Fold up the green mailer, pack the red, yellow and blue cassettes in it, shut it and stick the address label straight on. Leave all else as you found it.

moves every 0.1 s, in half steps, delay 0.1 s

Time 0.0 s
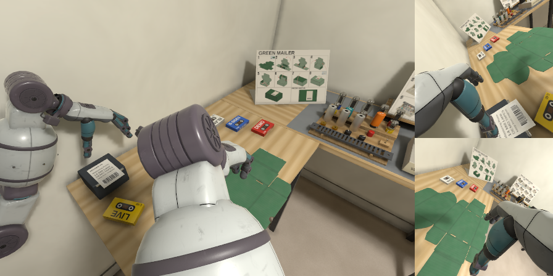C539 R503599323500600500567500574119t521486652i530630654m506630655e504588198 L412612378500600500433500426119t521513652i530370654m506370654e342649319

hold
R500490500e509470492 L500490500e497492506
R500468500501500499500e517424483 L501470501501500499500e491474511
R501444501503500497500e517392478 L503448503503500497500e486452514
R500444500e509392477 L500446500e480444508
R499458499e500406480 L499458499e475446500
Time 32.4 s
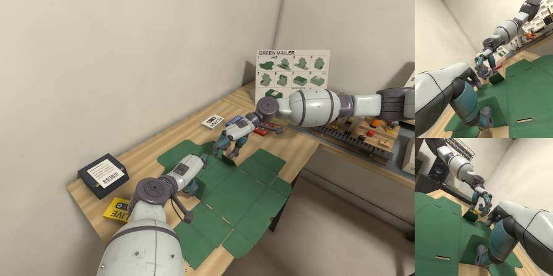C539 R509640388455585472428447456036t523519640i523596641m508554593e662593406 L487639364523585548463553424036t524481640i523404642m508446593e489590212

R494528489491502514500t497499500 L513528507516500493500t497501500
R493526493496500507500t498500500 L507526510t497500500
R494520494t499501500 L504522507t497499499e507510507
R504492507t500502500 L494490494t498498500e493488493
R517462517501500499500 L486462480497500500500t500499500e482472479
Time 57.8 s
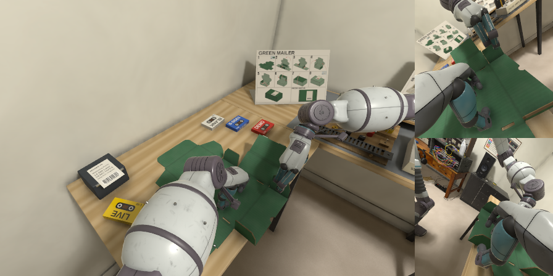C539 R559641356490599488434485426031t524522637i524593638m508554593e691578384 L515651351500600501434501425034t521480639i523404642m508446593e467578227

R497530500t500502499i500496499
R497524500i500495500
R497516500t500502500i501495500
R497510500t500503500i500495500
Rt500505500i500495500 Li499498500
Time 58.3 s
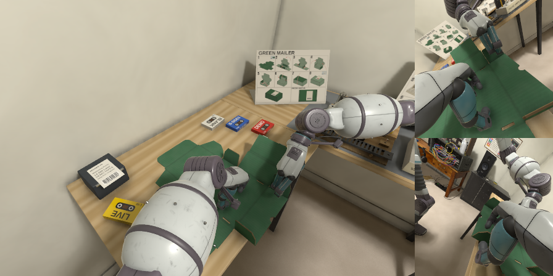C539 R559648356490599488434484426023t524527633i525586635m508554593e690581382 L515651351500600501434501425034t521480639i523404642m508446593e467578227

Ri500495500
Rt500504500i500495500
Rt500503500i501495500 Li500499501
Rt500503500i501495500
Rt500503500i501495500
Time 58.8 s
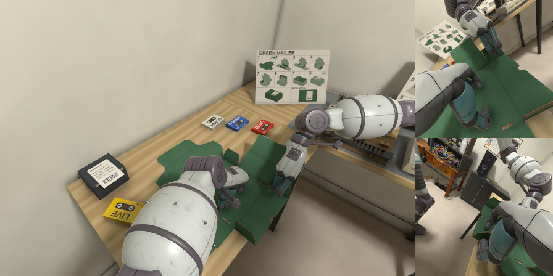C539 R559648356490599488434485426014t524533633i526579635m508554593e690582382 L515652350500600501434500425034t521479639i523403641m508446593e467578227

Rt500504500i500495500
Rt500504500i500495500 Lt501499501
Rt500504500i500495500
Rt500504500i501495500
Rt500504500i501495500
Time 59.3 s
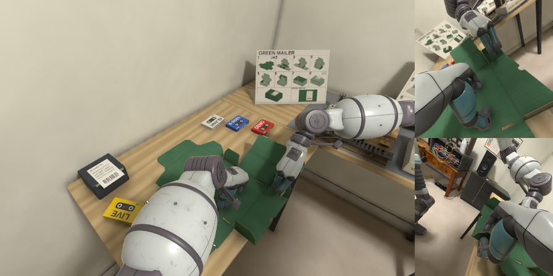C539 R559648356490599488434485426005t524538634i527571635m508554593e690582382 L515652351500600501434500425034t521479639i523404641m508446593e467578227

Rt500499499i501495500
Rt500502498i500499499m500500499 Lt500500501
R499500501t500506497i500497497m500500496
R493492507t501510496i501495496
R486482511t501510496i501494496m500500496
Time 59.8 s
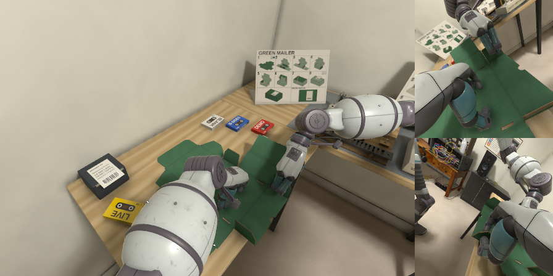C539 R559648356490599488434485426000t524540633i528566634m508555592e690582382 L515652351500600501433500425034t521479639i523404641m508446593e467578227

R479476515t501511496i501494498m500500496
R474476520t501511496i501495499
R470476527m500500496
R466480531t500512495m500500496
R462486532
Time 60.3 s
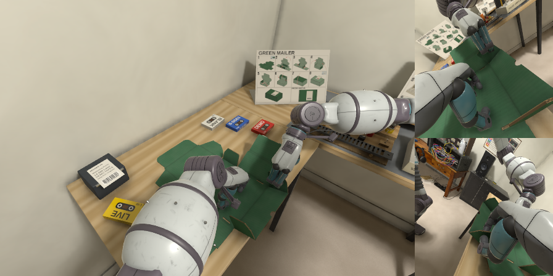C539 R554643360490599488434485426000t526542634i529561633m508556587e685582384 L515652351500600501434500425034t521479639i523404641m508446593e467578227

R462494532t499514494i501492496m500500496
R460502534
R463510534m500500497
R467518529m500500497
R474520525
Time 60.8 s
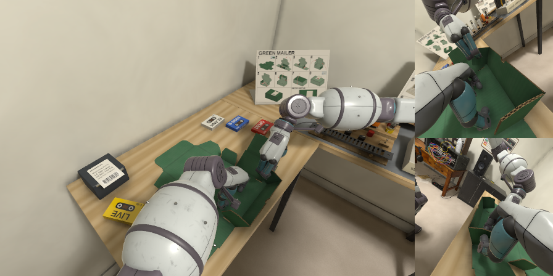C539 R546641367490599488434485426000t526544634i529563634m508556581e676586385 L515652351500600501434501425034t520479639i523403641m508446593e467578227

R487514513 Li500500501
R503504500e506494503
R514496489 Lt502501501
R521492482 Li500501501
R524494479t501511495i502490493 Lt502502502
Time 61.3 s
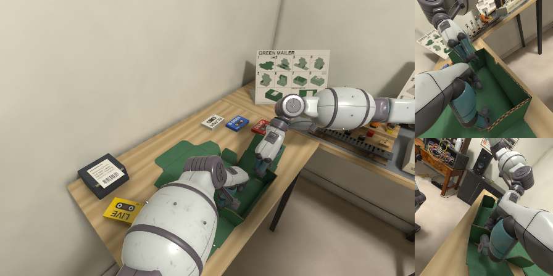C539 R544642369490599489434485426000t525545633i528563635m508556579e675586386 L515652351500600501434501425034t520479639i523403641m508446593e467578227

R524496479
R516498487
hold
hold
hold
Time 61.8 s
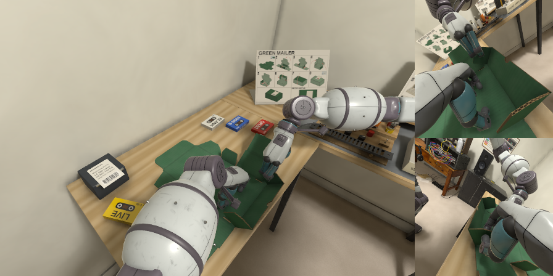C539 R549641365490599489434485427000t523545633i528563635m508556579e680584385 L515651351500600501433501425034t520479639i523404641m508446593e467578227

Rt502508497i502491494 Lt503502501
Rt501503499i501497498
Rt500499500i500501500 Lt503502502
hold
Rt500499500
Rt500499500i500501500
R499502501t500497499i499503500
Rt501492501i499509500m500499504
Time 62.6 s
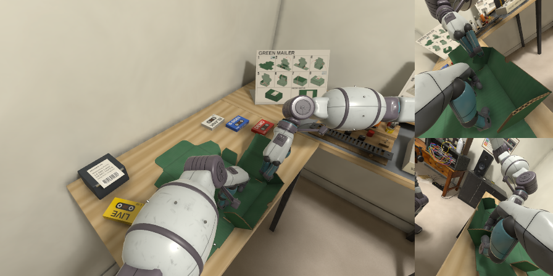C539 R549641365490599488434485426000t523543633i528565636m508556579e680584385 L515651351500600501433501426034t521479639i523404641m508446593e467578227

Rt501490500i498513500m500498508
Rt501490500i498513500m500498508
Rt501491499i499512500m500500507
Rt501490502i499511500m500500506
Rt500490504i499510500m500500505
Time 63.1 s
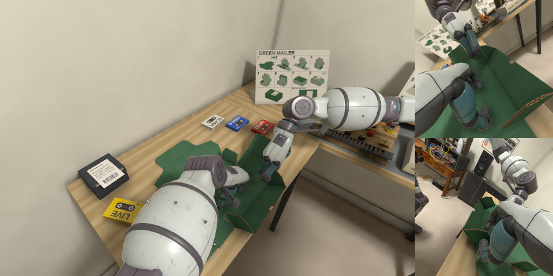C539 R549641365490599488434485426016t524531633i526581636m508554588e680584385 L515651351500600501433500426034t521479639i523404641m508446593e467578227

Rt500494502
Rt500498499
Rt500501497
R499496501t500502498 Lt504503502
R503474500t500502499
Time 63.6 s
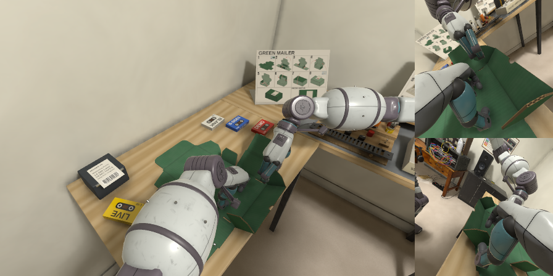C539 R549641365490599488434485426029t524523634i525591636m508554593e680584385 L515651351500600501433500426034t521479639i523404641m508446593e467578227

R506452503
R501442516
R493448532
R473466561
R454484585e446504514 Lt504503501
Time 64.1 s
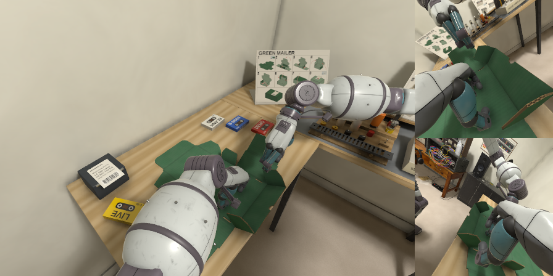C539 R549629369490599489434485426027t524525633i525591636m508554593e680580387 L515651351500600501433500426034t521479639i523404641m508446593e467578227

R433500589e424514514
R419506583e408518512
R413514574e400520509
R410516569503502500500
R413532554
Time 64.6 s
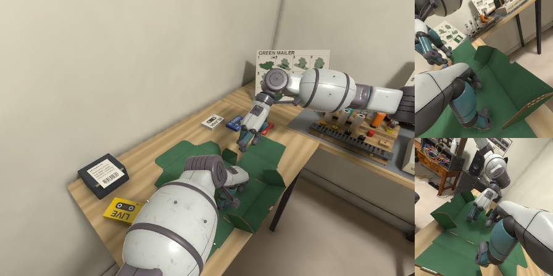C539 R530629390490599487434484426027t524525633i525591636m508554593e660583390 L515652351500600501433501426034t521480639i523404641m508446593e467578227

R421544536
R440546517
R462536507 Li500499501
R482524501 Lt504502502
hold
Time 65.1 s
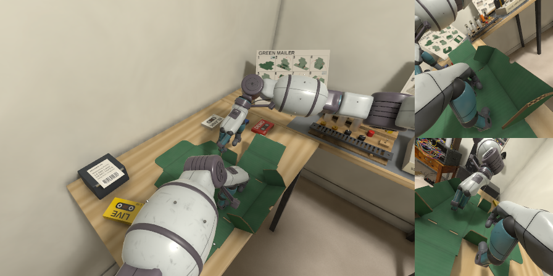C539 R515638397490599488434484427027t524525633i525591636m508554593e640588389 L515652351500600501433501426034t521480639i523404641m508446593e467578227

hold
R499502501500500500500
hold
Lt504502501
R499504501t500502500i500498499
R491516503500496500500t500505500i500494499
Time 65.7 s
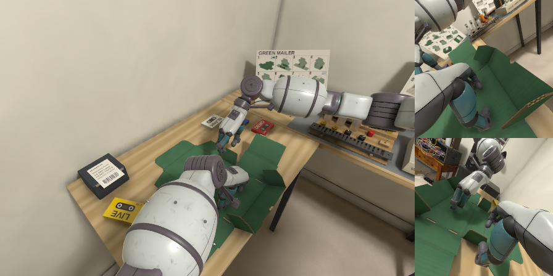C539 R514638397490599488434485427027t524525633i525591636m508554593e639588388 L515651351500600501433501426034t521480639i523404641m508446593e467578227

R486528503500492500500
R487534501t500504500i500495500 Li499499500
R493530501t500503500i500496500
R497526500i500496500
R500522500t500502500i501495500 Li499499501
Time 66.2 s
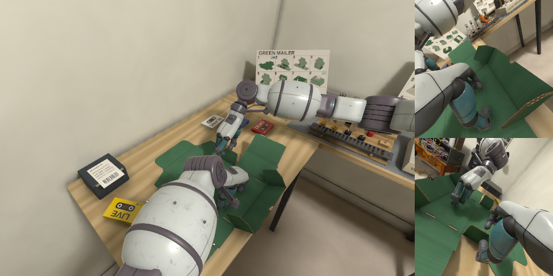C539 R512644397490599488437484424018t524531633i525584635m508554593e635590387 L515652351500600501433501426034t521479639i523403641m508446593e467578227

R499516499t500503500i501495500 Lt503502502
R497510500t500503500i501496500
R497504500t500504500i500496500
Rt500504500i500496501
Ri500496501
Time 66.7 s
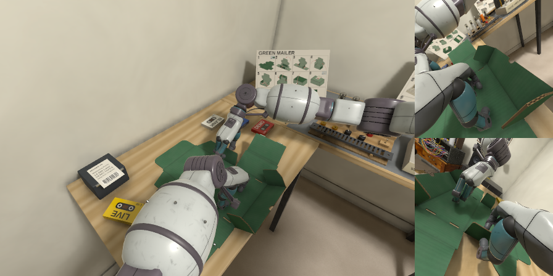C539 R512647397490599488437485424011t524535633i527577635m508554593e635592386 L515652351500600501433500426034t521479639i523403641m508446593e467578227

Rt500503500i501495500 Li499500502
Rt500503500i501494500
Rt500504500i501494500
Rt500504500i501495500
Rt500505500i500495500
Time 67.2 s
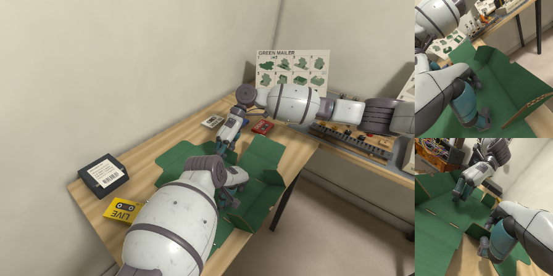C539 R512647397490599488437485424002t524540634i527570636m508554593e635592386 L515651351500600501433501426034t521480639i523404642m508446593e467578227

Rt500505500 Lt502501501
Rt500501499i500499499
R503494497t501504497i501496497m500500498e508492506
R510486490t501509494i502492494m500499496 Lt503501501
R517480486501500501500t501513493i502489493 Li500499500
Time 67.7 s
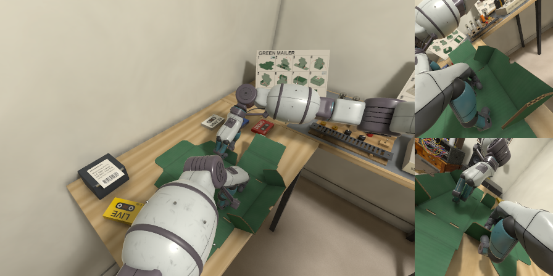C539 R512647396490599488437485424000t524543633i528565635m508554593e635591387 L515651351500600501433501426034t521479639i523404642m508446593e467578227

R520480483503500503500t501508496i501494496m500500496
R524480479503500506500i501493496m500500496
R527480476504498507500t502509496i500492495m500500496 Li499499501
R530484473506498509500t502511495i501491494m500500496
R530490471506500509500t503511495m500500496
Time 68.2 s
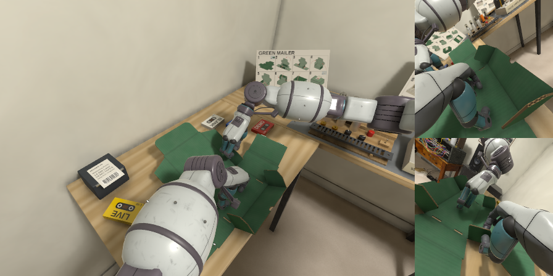C539 R518642392487599491437485424000t523545632i530563635m508554586e645590388 L515652351500600501433500426034t521479639i523403641m508446593e467578227

R530496471507500510500t504514494i502488492m500500496
R530500471508498511500m500500496 Lt502502502i499499501
R529508472510498513500m500501497
R529512472510498513500i503487492e557498492
R524516476508498511500e551498492 Lt501502501
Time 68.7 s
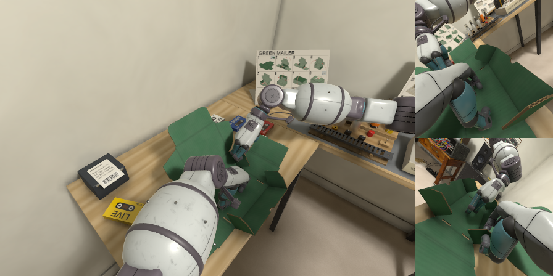C539 R525641386477597500438485423000t523545632i528564635m509554580e660590386 L515652351500600501433500426034t522479639i523404641m508446593e467578227

R519518482507498510500e542502492
R513518485506498509500e531506492
R509518489504498507500e524504493 Lt501502502
R503514492
Lt500502502i499499502
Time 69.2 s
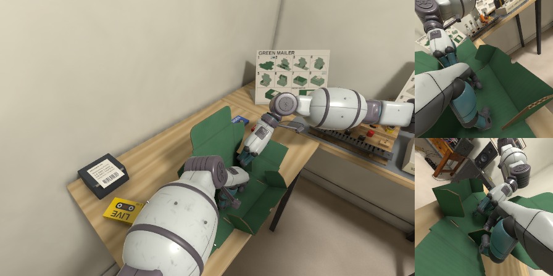C539 R529643383468595507440486421000t523545632i528563635m508555579e670590385 L515652351500600501433501426034t522479639i523404641m508446593e467578227

hold
hold
R506516497 L500492492i499498501
R511522494 L502462484
R510520496500500500500 L503430483500494497500
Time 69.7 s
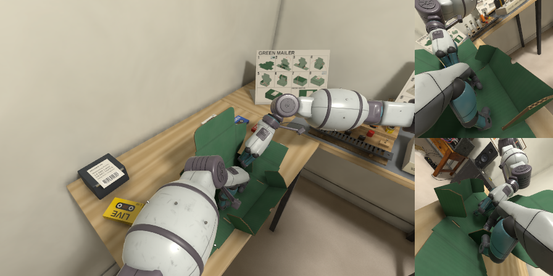C539 R530643382468594507440485421000t523545632i528563635m508555579e671590385 L516651350500600500433500426035t522480640i523404642m508446593e467578226

R506516497t504513496i503487491m500501499 L502418482501488493500t501499499i500501499e482464467
L497432480504482484500e486476455
L494446483504476479500
L492458483504470476500
L492460483506470477500
